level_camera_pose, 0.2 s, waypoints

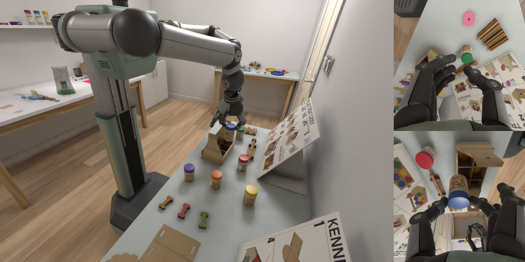R 153 373 674, 12 94 31, -90 -3 43, 38, tips 0 -30 145, 23 78 145, 0 26 146, -23 78 145. L 213 390 917, 8 95 -30, 97 -1 25, 14, tips 0 17 145, 23 -15 147, 0 -15 147, -23 -15 147. Base. Camera 566, 1 51 86, 100 -2 0
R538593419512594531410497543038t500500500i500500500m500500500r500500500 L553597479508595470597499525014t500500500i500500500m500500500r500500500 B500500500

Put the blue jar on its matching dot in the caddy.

R540599435510594532405500530024t500509498m500489497 L556599485511594469598495520014t500501500
